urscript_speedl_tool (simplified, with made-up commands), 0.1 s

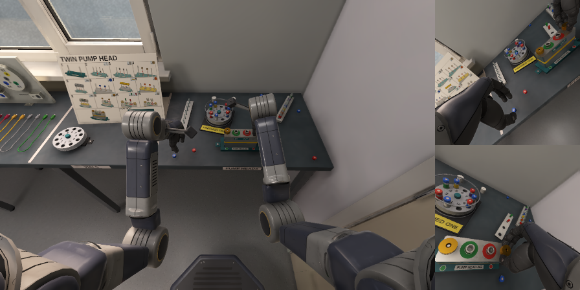R 156 534 491, -1 100 0, 42 1 91, 18, tips 15 30 124, 24 63 125, 6 64 125, -10 40 61, -21 39 54. L -140 503 394, -1 100 -1, -14 -1 -99, 31, tips 15 -24 124, 24 -70 125, 6 -70 125, -10 -40 66, -21 -39 59. Base. Head 0 52. Camera 635, 0 79 61, 100 0 0

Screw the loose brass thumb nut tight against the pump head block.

right: speedl(in_tool([-0.003, 0.002, 0.000, 0.00, -0.02, 1.87]), a=5)
right: rq_move(246)
right: set_thumb([0.000, 0.000, 0.000])
right: set_index([0.000, 0.000, 0.000])
right: set_middle([0.000, 0.000, 0.000])
right: set_ring([0.001, 0.004, -0.016])
right: set_little([0.000, 0.000, 0.000])
left: speedl(in_tool([0.000, 0.000, 0.000, 0.00, 0.00, 0.00]), a=5)
left: rq_move(173)
left: set_thumb([0.000, 0.000, 0.000])
left: set_index([0.000, 0.000, 0.000])
left: set_middle([0.000, 0.000, 0.000])
left: set_ring([0.000, 0.000, 0.000])
left: set_little([0.000, 0.000, 0.000])
set_base([0.000, 0.000, 0.00])
set_head([0.00, 0.00])
